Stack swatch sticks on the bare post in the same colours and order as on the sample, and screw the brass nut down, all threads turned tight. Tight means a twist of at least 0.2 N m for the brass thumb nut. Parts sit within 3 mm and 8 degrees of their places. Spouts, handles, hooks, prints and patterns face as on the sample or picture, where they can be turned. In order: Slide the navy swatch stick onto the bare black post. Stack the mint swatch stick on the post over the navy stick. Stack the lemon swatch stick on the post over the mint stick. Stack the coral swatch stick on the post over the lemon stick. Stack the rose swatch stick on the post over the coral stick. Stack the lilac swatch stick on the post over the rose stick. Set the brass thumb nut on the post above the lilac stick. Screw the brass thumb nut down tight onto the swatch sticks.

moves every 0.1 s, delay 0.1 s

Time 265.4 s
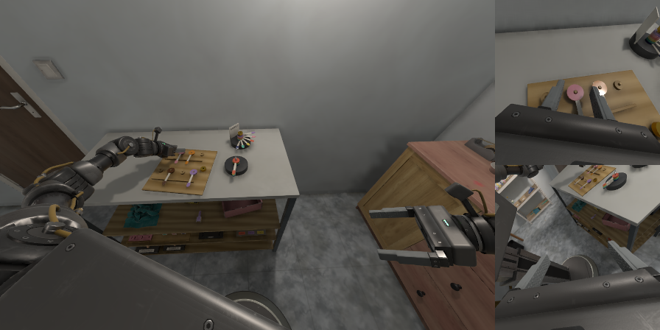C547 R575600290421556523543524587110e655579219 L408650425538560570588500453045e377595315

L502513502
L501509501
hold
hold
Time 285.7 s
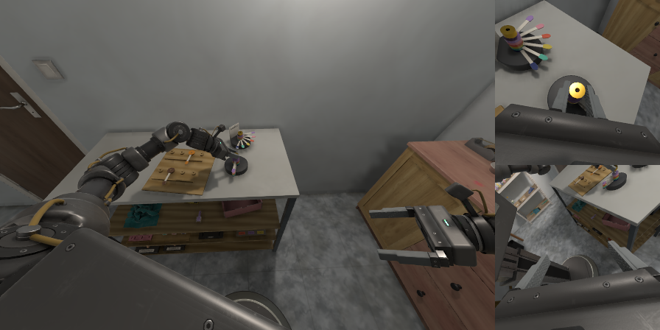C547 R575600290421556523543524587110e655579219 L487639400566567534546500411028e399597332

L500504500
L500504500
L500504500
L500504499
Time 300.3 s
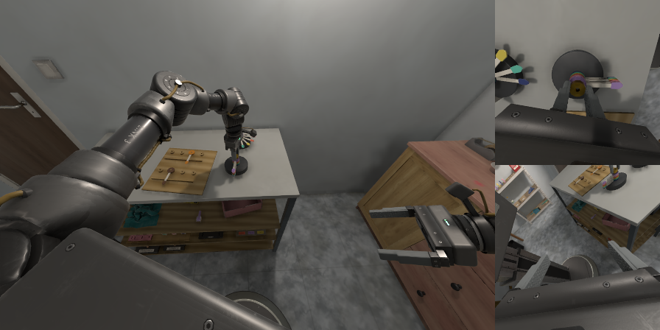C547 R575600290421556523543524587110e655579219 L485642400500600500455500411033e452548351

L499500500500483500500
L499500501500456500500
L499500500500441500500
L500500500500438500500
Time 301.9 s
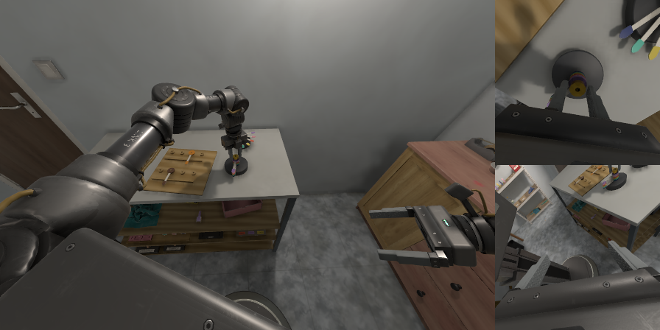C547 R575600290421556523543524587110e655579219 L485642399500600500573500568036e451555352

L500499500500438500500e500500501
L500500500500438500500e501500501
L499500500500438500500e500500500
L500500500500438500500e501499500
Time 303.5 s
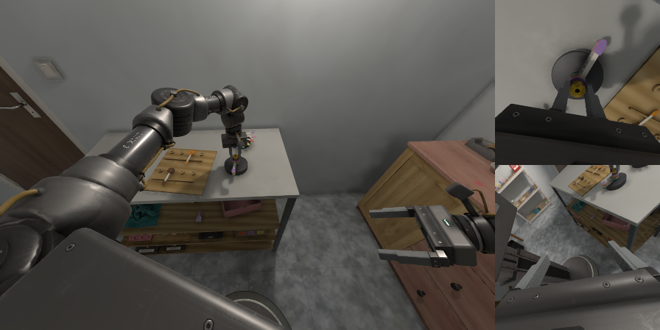C547 R575600290421556523543524587110e655579219 L485643399500600500402500482028e451558352

L500499500500500500494
hold
hold
L500499500500523500500e501492501
L500499500500547500500
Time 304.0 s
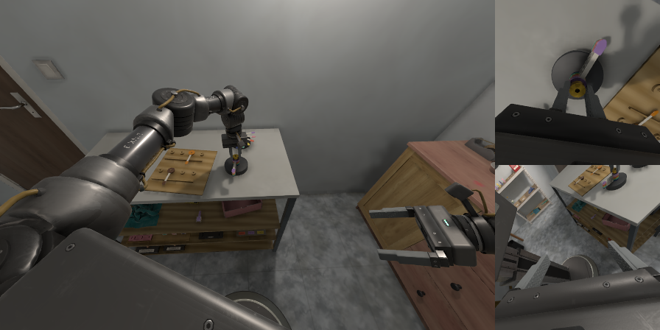C547 R575600290421556523543524587110e655579219 L485643399500600500400500491028e451557352

L500499500500561500500
L500499500500562500500
L500499500500561500500
L500499500500561500500
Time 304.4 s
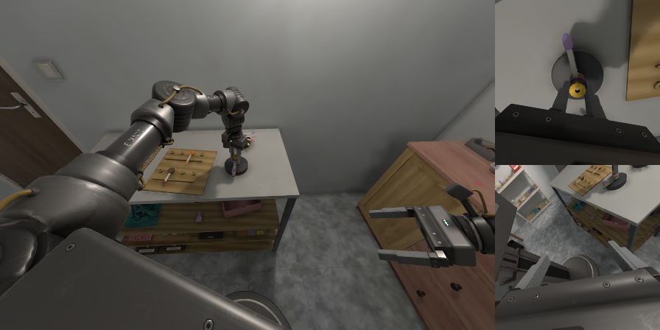C547 R575600290421556523543524587110e655579219 L485643399500600500425500567028e452553352

L500499500500562500500
L500499500500562500500e501493500
L500499500500562500500e499498501
L500499500500561500500e499500501
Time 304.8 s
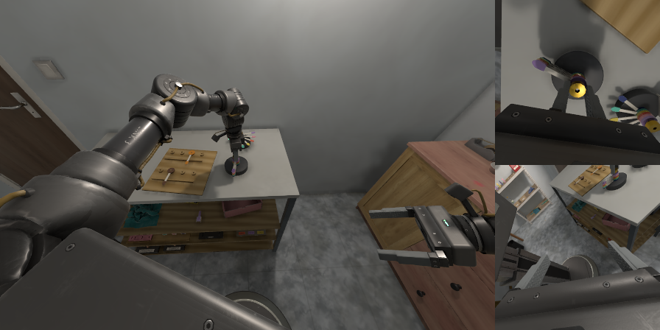C547 R575600290421556523543524587110e655579219 L485643399500600500499500600028e452550352

L500499500500562500500e499501501
L500499499500562500500
L500499499500562500500e500499500
L500499499500562500500e500499500
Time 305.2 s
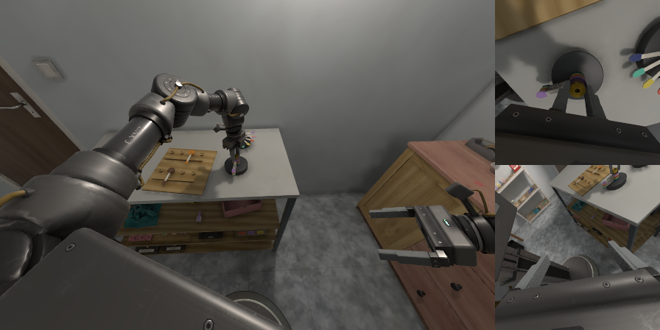C547 R575600290421556523543524587110e655579219 L485643399500600500573500568028e452550351

L500499499500562500500e500501500
L500499499500562500500e500501500
L500499499500562500500
L500499499500562500500e498500501
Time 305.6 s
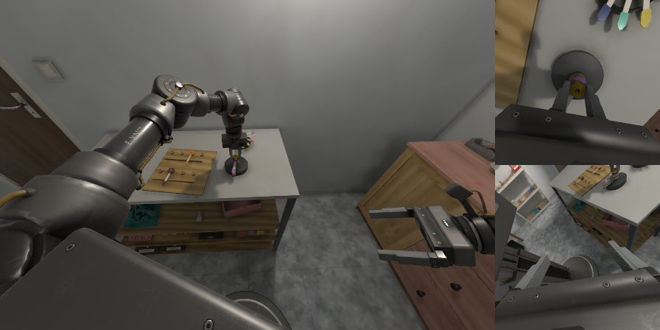C547 R575601290421556523543524587110e655579219 L485643399500600500600500492028e452550351

L500499499500563500500e498501501
L500499499500562500500e498501501
L499499499500562500500e499500500
L499499499500561500500e499500500
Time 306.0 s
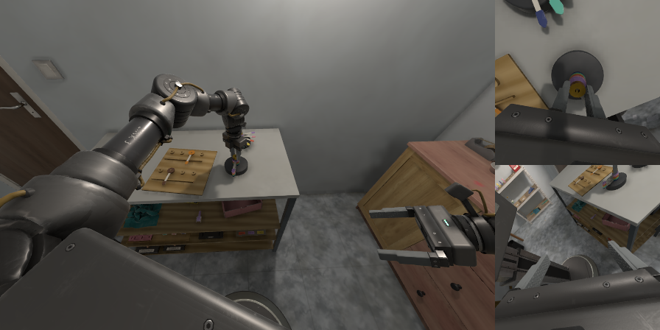C547 R575600290421556523543524587110e655579219 L485643399500600500560500420028e452550351

L499499499500562500500e499499500
L499499499500562500500e499500500
L499499499500563500500e499498500
L499499500500558500510
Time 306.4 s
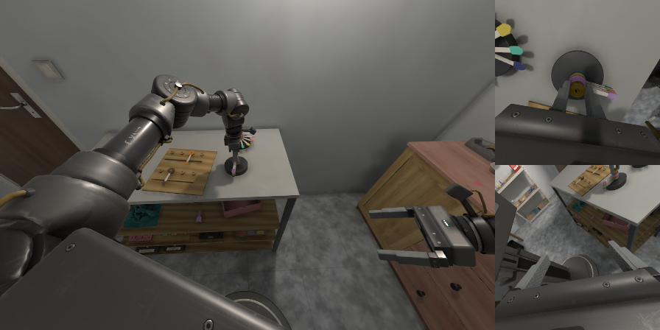C547 R575600290421556523543524587110e655579219 L485643399500600500481500402028e452550351

L499499500500541500508
L500498500500516500500
L500500499500483500500
L500500500500457500500
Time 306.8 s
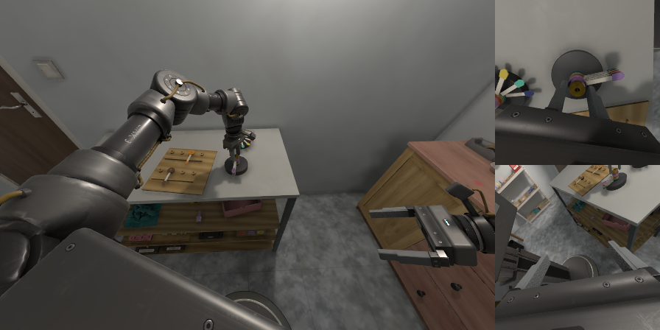C547 R575600290421556523543524587110e655579219 L485642400500600500455500411036e452549352

L500501500500441500500
L500500500500438500500
L500500500500438500500
L499500500500438500500
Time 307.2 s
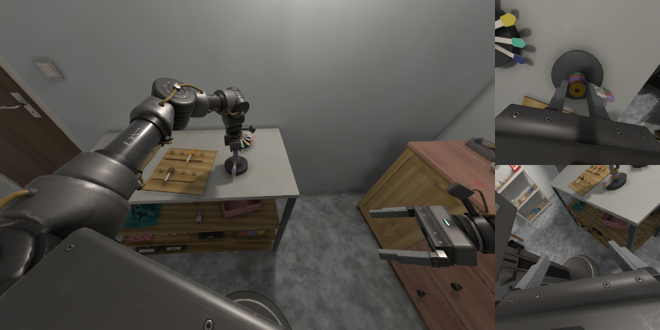C547 R575600290421556523543524587110e655579219 L485643399500600500534500406036e452553352

L500500500500439500500e500506501
L500500500500438500500
L500499500500438500500e500500500
L500500499500438500500e500498501
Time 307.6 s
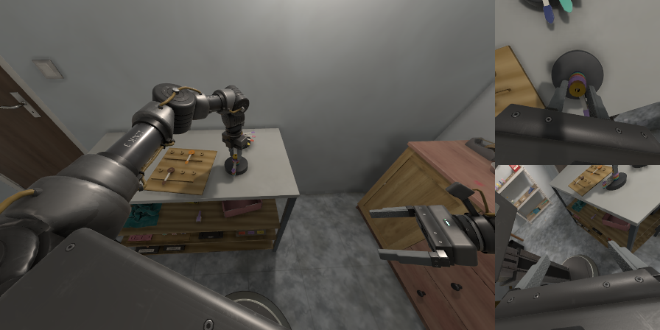C547 R575600290421556523543524587110e655579219 L485642400500600500592500462036e451556352

L500500499500439500500
L500500500500438500500e501500501
L499500500500438500500e499499500
L500499501500439500500e500497500
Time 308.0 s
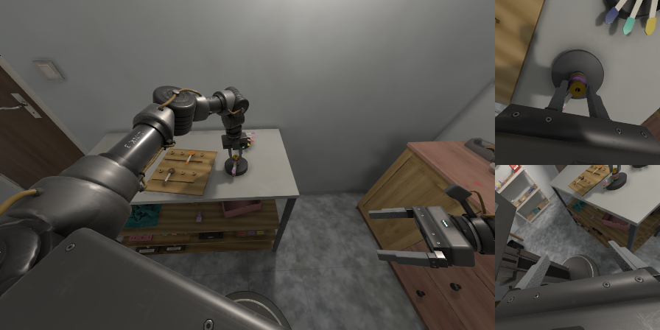C547 R575601290421556523543524587110e655579219 L485643400500600500591500542036e451556352

L500500499500438500500e499499500
L500500500500438500500
L499500500500438500500e499500500
L499500500500438500500e500499501
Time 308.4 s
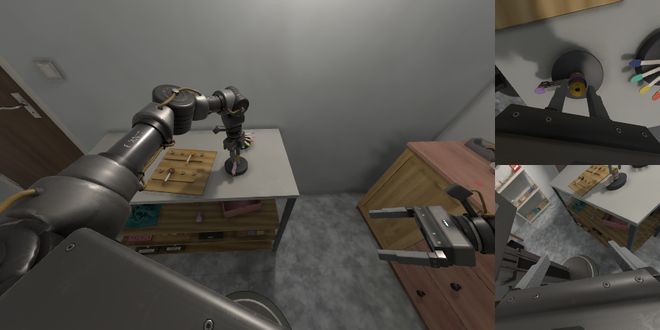C547 R575600290421556523543524587110e655579219 L485643400500600500529500596036e451556352

L500499500500438500500e500498501
L500499500500439500500e501500501
L500501499500438500500e500502500
L500500500500438500500e501499501
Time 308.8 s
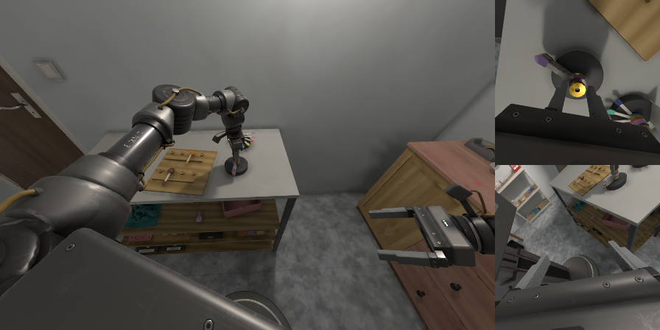C547 R575601290421556523543524587110e655579219 L485643400500600500449500586036e451556352

L500500500500438500500e501499500
L500500500500438500500e501501500
L500500499500438500500e500500500
L500499500500442499494
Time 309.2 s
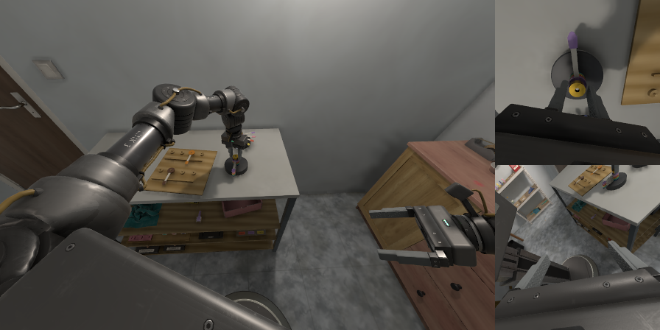C547 R575600290421556523543524587110e655579219 L485643399500600500402500520036e451556352

L500500500500459500500
L499500500500479500500
L500500500500494500494
hold
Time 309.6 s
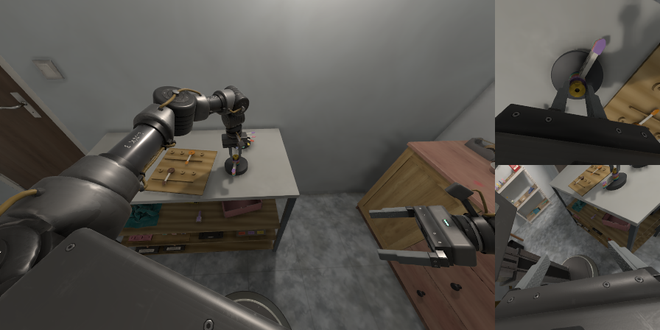C547 R575600290421556523543524587110e655579219 L485643399500600500402500483029e451557352

hold
L500499500500500500500
L500499500500500500494
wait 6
L500498500500523500500
L500498500500546500500
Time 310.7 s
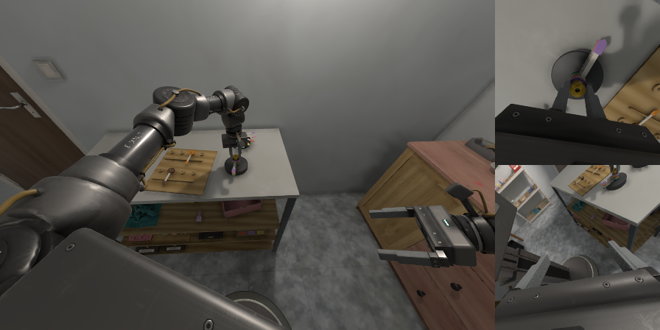C547 R575600290421556523543524587110e655579219 L485643399500600500400500491028e451557352

L500498500500560500500e500486501
L500498500500561500500
L500498500500562500500
L500498500500562500500
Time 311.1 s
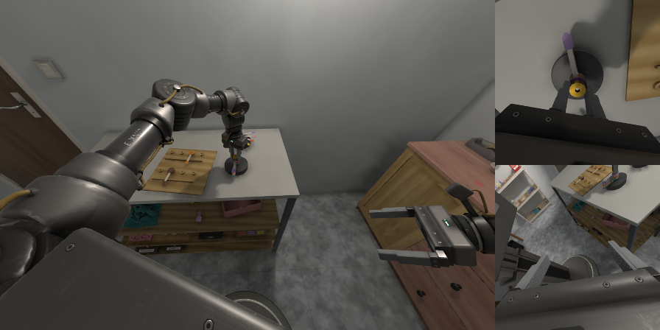C547 R575600290421556523543524587110e655579219 L485643399500600500425500566028e452552352

L500498500500562500500e500493500
L500498500500562500500
L500498500500562500500e500498500
L500498500500563500500e500501500
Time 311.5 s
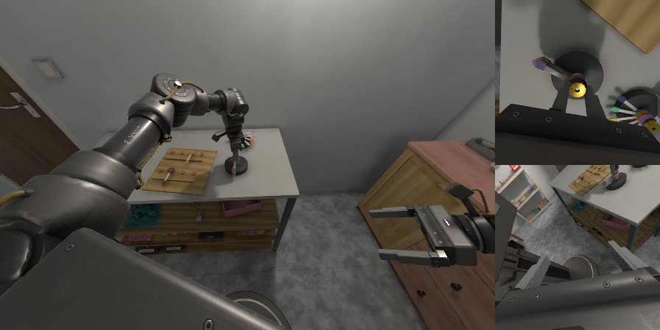C547 R575600290421556523543524587110e655579219 L485643399500600500499500600028e452550351

L500498499500563500500
L500498499500563500500e501501499
L500498499500562500500
L500498499500562500500e501502499
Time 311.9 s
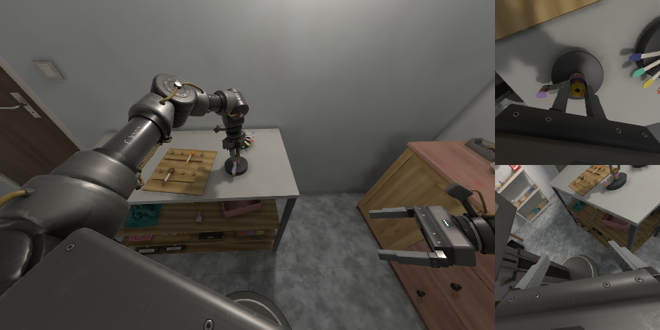C547 R575601290421556523543524587110e655579219 L485643399500600500574500568028e452550351

L500498499500562500500e500500500
L500498499500562500500e500500500
L500498499500562500500e500499500
L500498499500561500500e500500500
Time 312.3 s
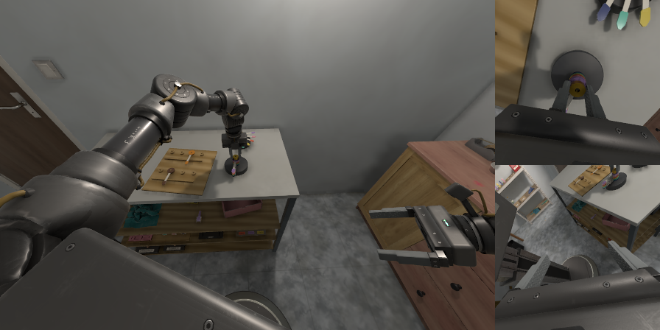C547 R575600290421556523543524587110e655579219 L485643399500600500600500490028e452550351

L500498499500561500500e499500501
L500498499500562500500e501498500
L499498499500562500500e500498500
L499498499500562500500e500499500
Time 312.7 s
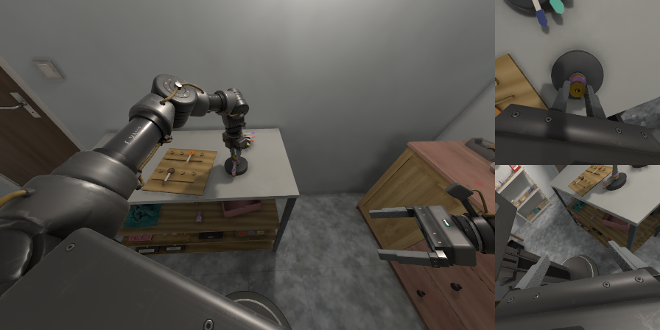C547 R575601290421556523543524587110e655579219 L485643399500600500560500420028e452550351

L499498499500562500500e499501500
L499498499500562500500
L499498499500562500500e502497499
L499498500500559500510
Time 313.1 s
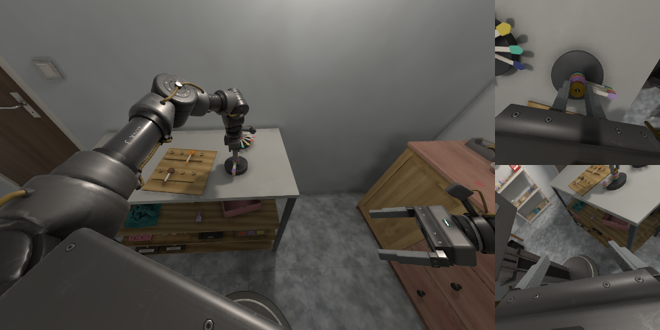C547 R575600290421556523543524587110e655579219 L485643399500600500481500402028e452550351

L499498500500541500508
L499498500500517500500
L500499499500483500500
L500501499500456500500
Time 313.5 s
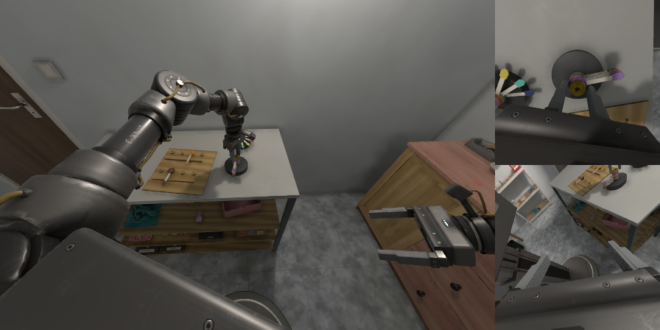C547 R575601290421556523543524587110e655579219 L485643400500600500455500411036e453549352

L500501500500442500500
L500501500500439500500
L500500500500438500500
L500500499500438500500
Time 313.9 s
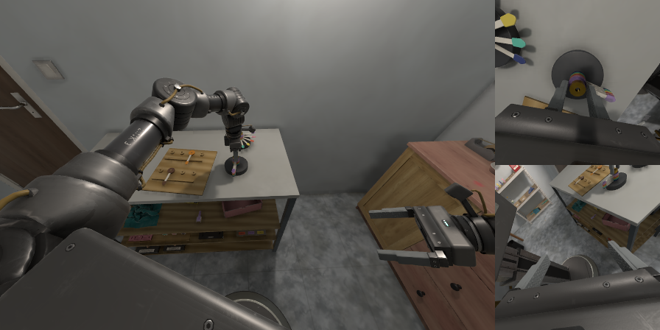C547 R575601290421556523543524587110e655579219 L485643399500600500533500406036e452554352

L500500500500438500500e499507501
L499500500500438500500
L499500500500437500500e499501501
L500499500500438500500e500500500
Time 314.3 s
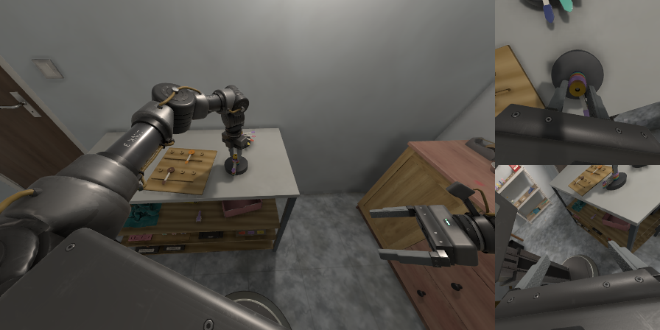C547 R575600290421556523543524587110e655579219 L485643399500600500592500461036e451556352

L500500499500439500500e501497501
L500501499500439500500e500499501
L500499500500437500500e500497501
L500500500500438500500e500500501
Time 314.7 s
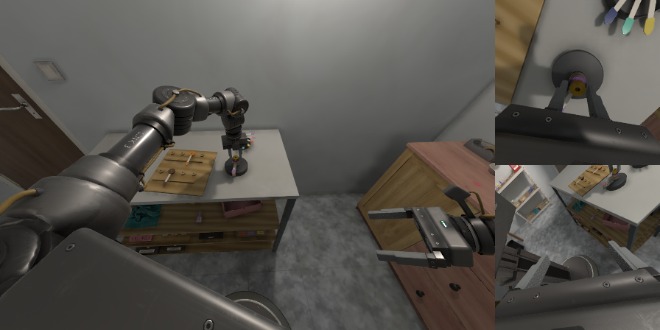C547 R575602290421556523543524587110e655579219 L485644399500600500591500542036e451557352

L500499501500438500500e500500500
L500500500500438500500e500500499
L500500500500438500500e501499501
L500499500500438500500
